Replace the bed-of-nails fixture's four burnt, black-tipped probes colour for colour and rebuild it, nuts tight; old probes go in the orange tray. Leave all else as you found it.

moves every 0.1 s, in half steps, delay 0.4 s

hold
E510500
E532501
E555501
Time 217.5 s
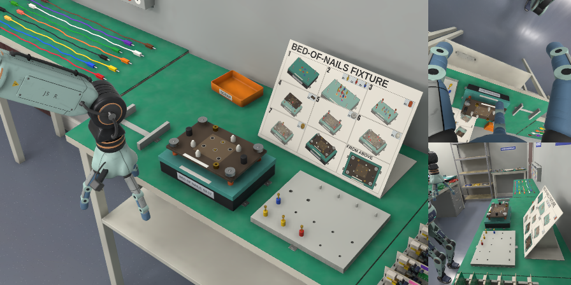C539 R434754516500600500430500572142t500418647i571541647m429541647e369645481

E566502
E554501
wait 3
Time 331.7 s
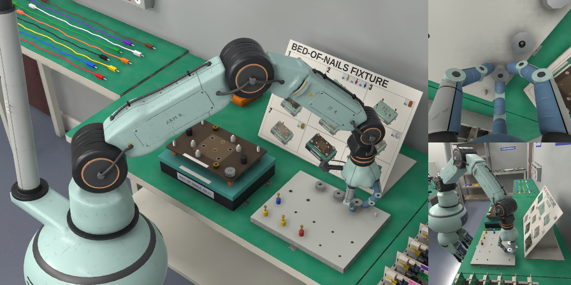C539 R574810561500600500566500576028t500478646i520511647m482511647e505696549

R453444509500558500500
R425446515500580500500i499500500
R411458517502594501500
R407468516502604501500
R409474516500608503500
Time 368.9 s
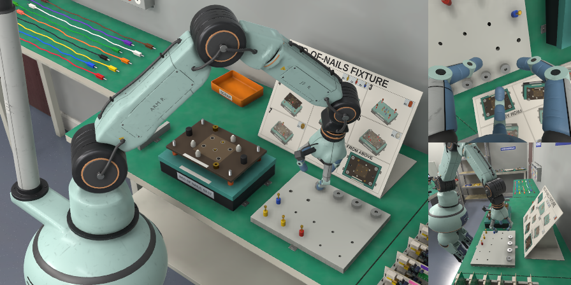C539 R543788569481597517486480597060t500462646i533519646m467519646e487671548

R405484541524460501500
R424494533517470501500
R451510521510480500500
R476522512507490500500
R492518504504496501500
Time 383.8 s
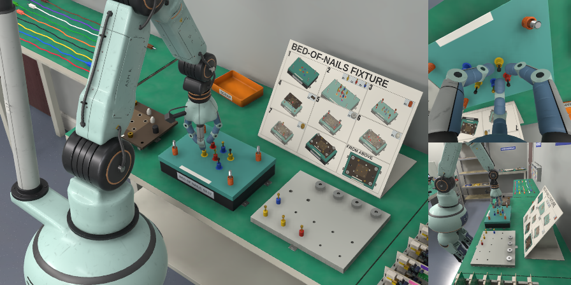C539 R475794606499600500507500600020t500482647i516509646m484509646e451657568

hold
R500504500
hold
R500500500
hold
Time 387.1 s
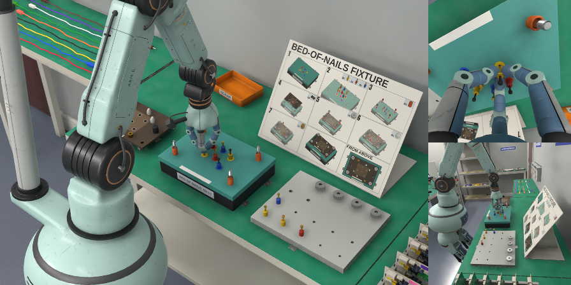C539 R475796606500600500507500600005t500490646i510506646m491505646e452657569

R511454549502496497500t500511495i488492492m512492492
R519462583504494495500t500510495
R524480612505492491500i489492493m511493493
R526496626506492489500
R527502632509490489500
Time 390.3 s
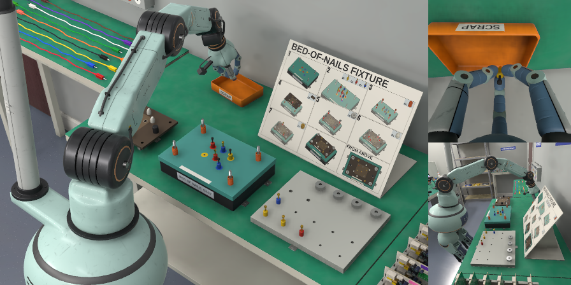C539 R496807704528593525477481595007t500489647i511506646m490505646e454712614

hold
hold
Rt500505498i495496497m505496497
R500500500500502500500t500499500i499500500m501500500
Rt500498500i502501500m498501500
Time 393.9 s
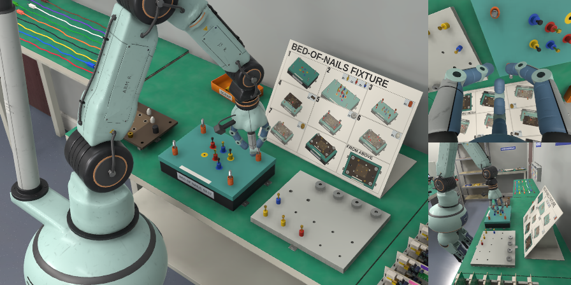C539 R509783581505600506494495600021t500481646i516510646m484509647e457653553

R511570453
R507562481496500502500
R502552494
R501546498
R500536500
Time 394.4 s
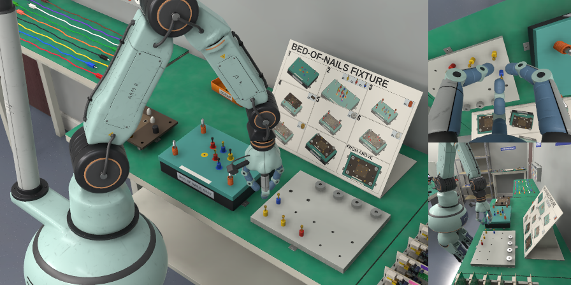C539 R514797557501600501497499600021t500481646i516510646m484509647e471659549

R500530500
R500522500
R500514500
R500506500
hold
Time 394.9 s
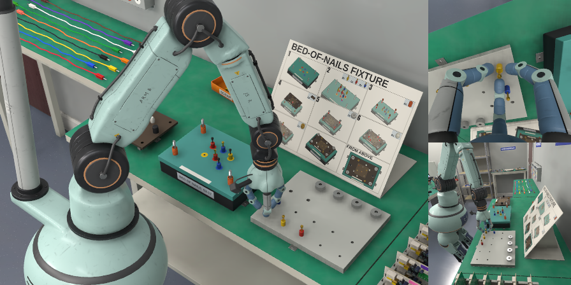C539 R515808556500600500496500600021t500481646i516510646m484509647e480666551

hold
R500500500500502500500t500505500i497498500m504498500
hold
R500500500500502500500t500505500i497498500m505498500
R500500500500502500500t500505500i496498500m505498500
R500500500500502500500t500505500i496498500m504497500
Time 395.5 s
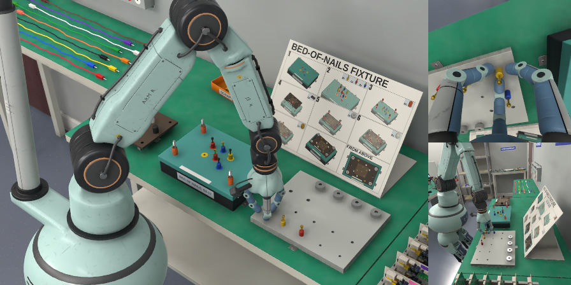C539 R515810556500600500496500600021t500481646i516510646m484509647e481667551

R500500500500502500500t500505500i496498500m505497500
R500500500500504500500t500501499i500499500m501499499
Rt500504498i496497498m506497497
R500498500t500507496i492495495m510494494
R500492500t500510495i489494493m512493493
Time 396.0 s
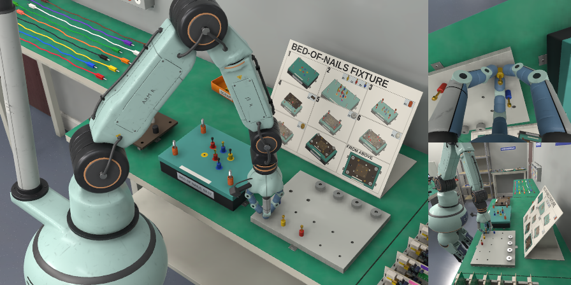C539 R515810556500600500499500600009t500489647i512507647m489507648e481667551

R498480499t500509495
R498470499i490495494
R500460500t500506498i493497497m507495496
R500452500
R499446502t500506497
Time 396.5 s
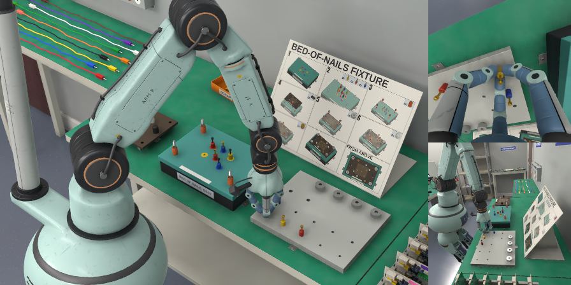C539 R515808556500600500500500600007t500489646i511506646m490506647e480666551

R496438505i493496496
R487430517
R476428532500502500500
R454444556500504500500t500507497i492496496m508494495
R439466579t500508496i491495495m509494494
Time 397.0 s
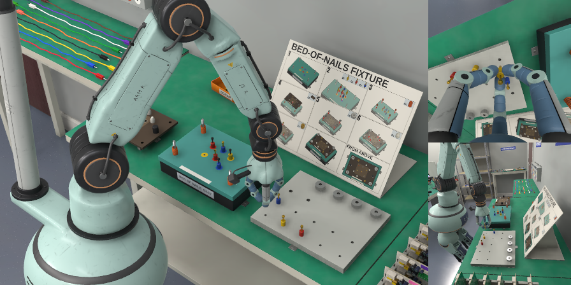C539 R515796556500600500500500600007t500489647i511507646m490506647e469658548

R427484595502504501500i490494494m511493493
R419492605502506501500
R417496608m510493494
R414500611502504501500i490495495
R419508605502504501500
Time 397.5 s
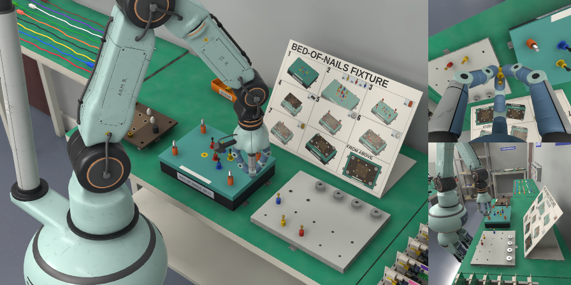C539 R503782570501600500502500600007t500489646i511506646m490506646e452650550

R425516597502504501500
R446528570
R467538543
R485542519
R496536505t500507496i491496495m508494495
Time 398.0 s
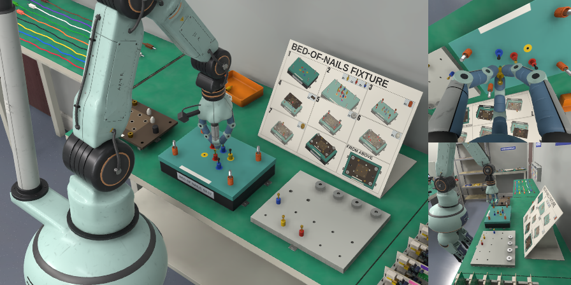C539 R479782600501600499507501600007t500489646i511506646m490506646e446651558

R500528500t500506497i493497497m507495496
R500520500502500501500
R500510500
Ri493496496
hold
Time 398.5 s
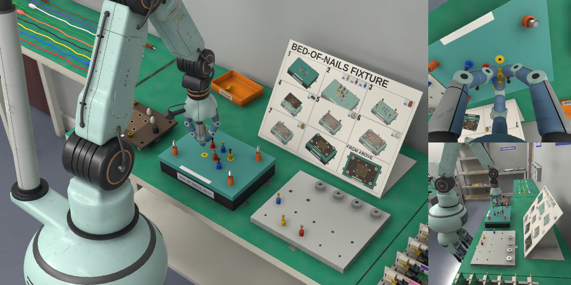C539 R475791606501600500507500600007t500489646i511506646m490506646e450655567

hold
R500506500
R501514498502500501500
R501516498
R500512500
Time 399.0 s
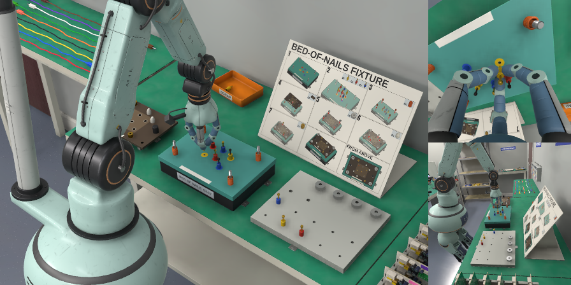C539 R475793606500600500507500600007t500489646i511506646m490506646e451656568

R500508500
R500506500
R500508500
R500508500
hold
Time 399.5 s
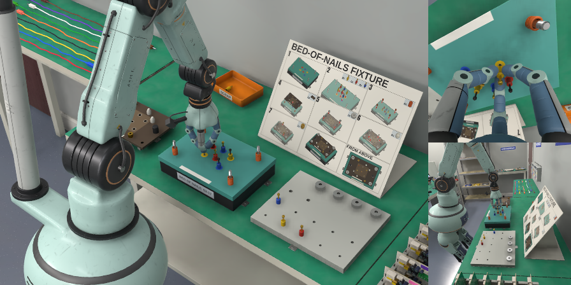C539 R475796606500600501507499600007t500489646i511506646m490506646e452657569

hold
R500504500t500508496i491495495m509494495
R500506500t500512494i485492492m515491491
R500510500t500516491i481489488m519488487
R500516500t500518490i479488486m521487485
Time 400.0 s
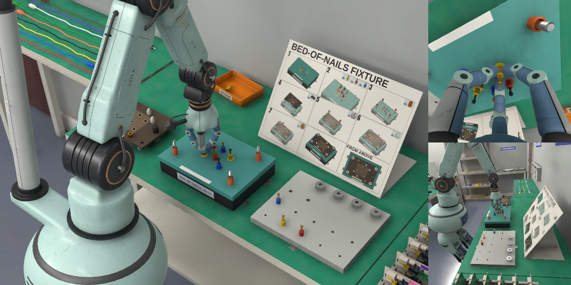C539 R475798606500600501507499600007t500489646i511506646m490506646e453658570

R500520500t500519488i477487483m524486482
R500520500t500520487i476486482m524485481
R500522500t500520488m524485482
R500524500
R500520500m525485482
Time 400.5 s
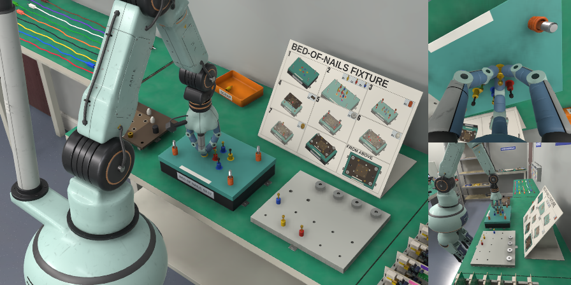C539 R475800606500600501507499600005t500490646i510506645m491506646e454659572

hold
R499510502
R499502502
R500498500
R500498500
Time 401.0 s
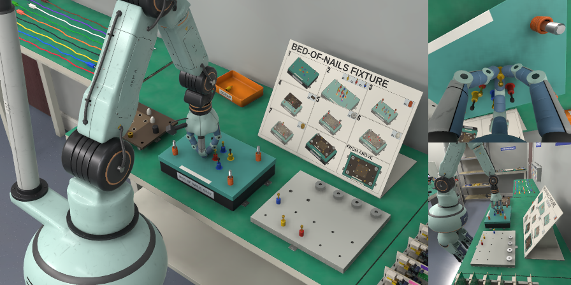C539 R475801605500600501507499600005t500491645i510506645m491506646e455660573

R500498500t500517490i479488486m522487484
Rt500514493i483490490m518490488
Rt500514492i483490489
hold
Rt500511494i487492492m514492491
Rt500504498i495497497m505497497
R500498500500502500500t500499500i501501500m499500500
Rt500497500i503502500m497501500
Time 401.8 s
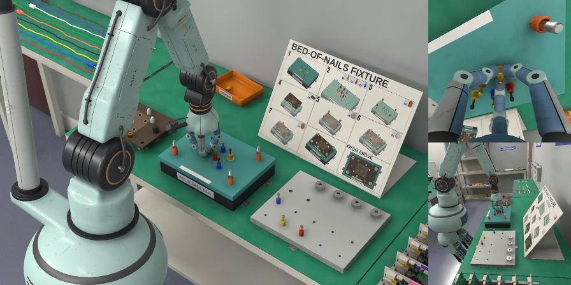C539 R475800606500600501507499600006t500490646i511506646m491506646e454660572

R500498500500502500500t500495500i504502500m496502500
R500488500t500493500i505503500m495503500
R500476500t500495500i503502500
R498466499
R500458500
R504456505500502500500i500500501
R509460515500504500500
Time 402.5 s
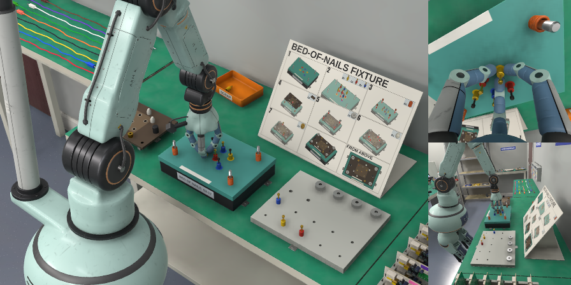C539 R475798606500600501509499600018t500483646i516509646m486508646e453658570

R518476529498506499500
R528494539497506500500
R524516534499506502500
R516532522500504500500
R507540510
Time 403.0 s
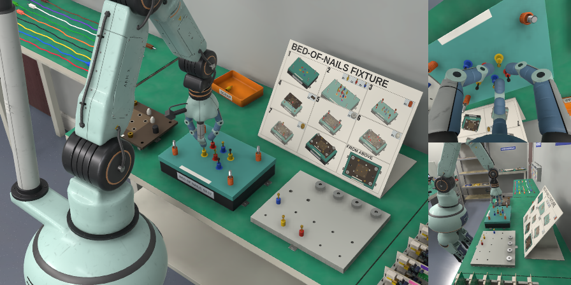C539 R477788608500600501511499599021t500482646i517510647m484509647e449654565

R502540501
R500534500
R500526500
R498520499
R498514499
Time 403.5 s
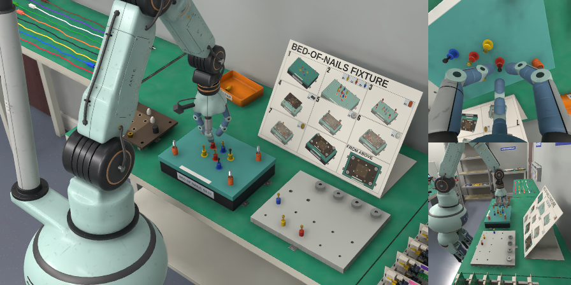C539 R481795614500600500514500599021t500482646i516510647m484509647e454660573

hold
R500502500
hold
hold
Rt500504500i495497500m504497500
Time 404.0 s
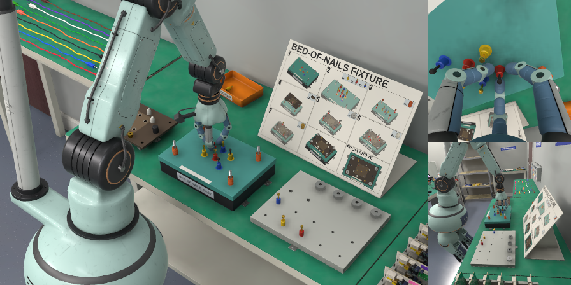C539 R481800614500600500514500599021t500482646i516510647m484509647e456663576

hold
Rt500504501i495497500m505497500
Rt500504500i495497499m505497499
Rt500505500i495497500m505497500
Rt500506500i497498500m501500500
Rt500506497i491495495m509495495
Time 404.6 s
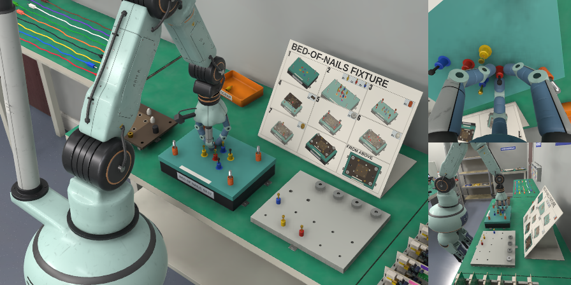C539 R481800614500600500514500599012t500486647i512507647m488507647e456663576

Rt500518488i476486481m524487482
Rt500528479i465480466m535480467
Rt500530478i463479463m537479464
Ri464480464
R502494501
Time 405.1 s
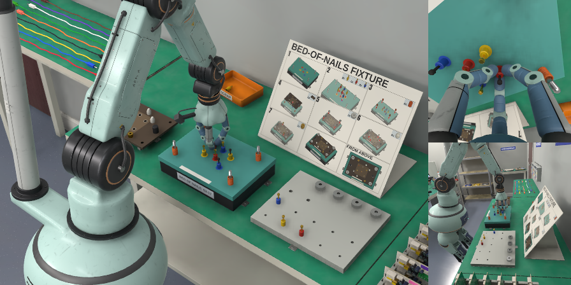C539 R481800614500600500514500599006t500489646i509505646m490506646e456663576

R502490501
R500484500
R500480500
hold
hold
hold
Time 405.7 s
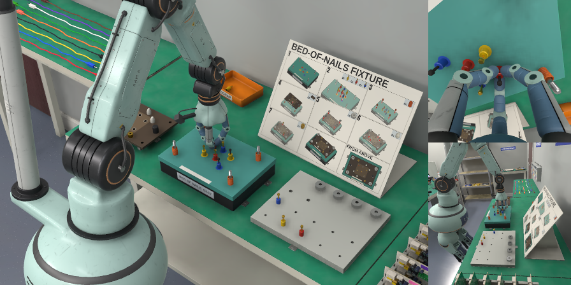C539 R481800614500600500514500599005t500490646i509505646m490506646e456663576

hold
R500498500t500524484i469483472m531482473
R500494500t500518489i475486480m525485481
R500486500t500515492i478489485m522487485
R501478498t500513493i481490487m519489487
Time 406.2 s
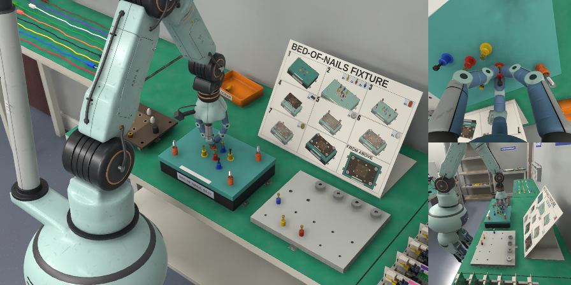C539 R481798614500600500514500599004t500490645i509505646m490506646e455661574

R501470498t500511494i483492489m517491489
R500464500t500510495i485493491m515492491
R500456507501498498500t500509495i486493491m514492491
R505450519502498497500i487494492m514493492
R515452549502496494500t500508496m513493493
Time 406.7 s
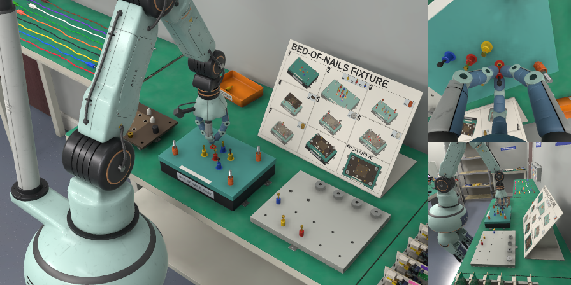C539 R481794614500600500514500599006t500489646i509505646m490505646e453659572

R523462581503492492500i488495493m513494493
R530480609505488491500m512494493
R535494625509486489500
R537502629510486487500t500507496
R535504628509486485500
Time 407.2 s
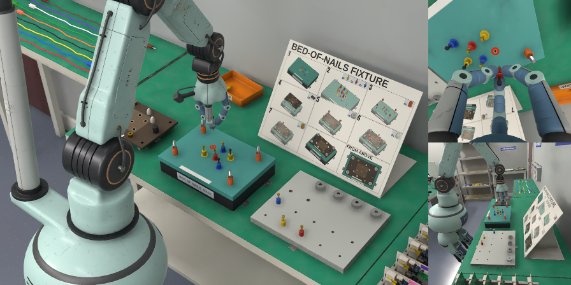C539 R483782621503600502511498599006t500489646i509506646m489506646e450657570

R535504628511484483500
R535504628512484484500i489495494
R537502629512484484500
R537506629512484484500
R533524614511486486500
